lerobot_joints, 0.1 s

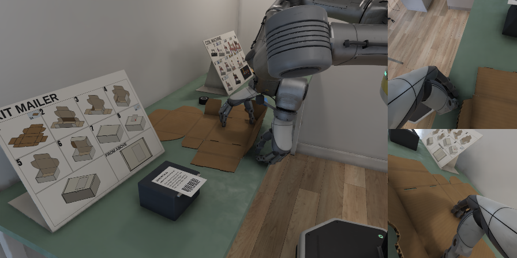R joints 97 40 -113 105 -137 40 -88, 589 -50 796, 2 1 -100, 91 41 2, 96, tips 9 -10 132, 25 105 135, 6 100 133, -11 104 131. L joints 84 56 -102 122 -109 66 43, 469 173 803, 53 -36 -77, 48 -62 62, 5, tips 17 -40 134, 25 -61 135, 6 -61 136, -11 -62 132. Torso joints 660. Base. Camera 405 978 1282, 30 -84 -45, -94 -33 0
{"right_j1.pos": 97.5, "right_j2.pos": 39.7, "right_j3.pos": -113.2, "right_j4.pos": 104.7, "right_j5.pos": -136.6, "right_j6.pos": 40.0, "right_j7.pos": -87.8, "right_grip.pos": 92, "right_thumb_x.pos": 8.9, "right_thumb_y.pos": -9.7, "right_thumb_z.pos": 132.3, "right_index_x.pos": 25.4, "right_index_y.pos": 105.0, "right_index_z.pos": 135.1, "right_middle_x.pos": 6.5, "right_middle_y.pos": 99.6, "right_middle_z.pos": 133.4, "right_ring_x.pos": -11.2, "right_ring_y.pos": 103.5, "right_ring_z.pos": 131.4, "left_j1.pos": 84.3, "left_j2.pos": 56.4, "left_j3.pos": -102.3, "left_j4.pos": 122.2, "left_j5.pos": -109.5, "left_j6.pos": 66.5, "left_j7.pos": 42.5, "left_grip.pos": 5, "left_thumb_x.pos": 16.7, "left_thumb_y.pos": -39.6, "left_thumb_z.pos": 134.4, "left_index_x.pos": 24.7, "left_index_y.pos": -61.5, "left_index_z.pos": 135.4, "left_middle_x.pos": 6.2, "left_middle_y.pos": -60.7, "left_middle_z.pos": 135.6, "left_ring_x.pos": -11.3, "left_ring_y.pos": -61.7, "left_ring_z.pos": 131.5, "t1.pos": 659.8, "forward.pos": 0.0, "left.pos": 0.0, "turn_left.pos": 0.0}

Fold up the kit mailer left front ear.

{"right_j1.pos": 97.1, "right_j2.pos": 38.8, "right_j3.pos": -114.3, "right_j4.pos": 103.0, "right_j5.pos": -134.7, "right_j6.pos": 38.3, "right_j7.pos": -89.2, "right_grip.pos": 92, "right_thumb_x.pos": 9.9, "right_thumb_y.pos": -2.7, "right_thumb_z.pos": 133.3, "right_index_x.pos": 24.4, "right_index_y.pos": 101.0, "right_index_z.pos": 135.1, "right_middle_x.pos": 6.5, "right_middle_y.pos": 114.6, "right_middle_z.pos": 135.4, "right_ring_x.pos": -11.2, "right_ring_y.pos": 103.7, "right_ring_z.pos": 131.4, "left_j1.pos": 85.3, "left_j2.pos": 57.1, "left_j3.pos": -102.3, "left_j4.pos": 116.2, "left_j5.pos": -105.1, "left_j6.pos": 64.9, "left_j7.pos": 30.3, "left_grip.pos": 7, "left_thumb_x.pos": 17.1, "left_thumb_y.pos": -39.4, "left_thumb_z.pos": 134.5, "left_index_x.pos": 24.7, "left_index_y.pos": -61.6, "left_index_z.pos": 135.4, "left_middle_x.pos": 6.3, "left_middle_y.pos": -64.3, "left_middle_z.pos": 137.1, "left_ring_x.pos": -11.3, "left_ring_y.pos": -61.7, "left_ring_z.pos": 131.5, "t1.pos": 658.9, "forward.pos": 0.1, "left.pos": 0.0, "turn_left.pos": 0.0}
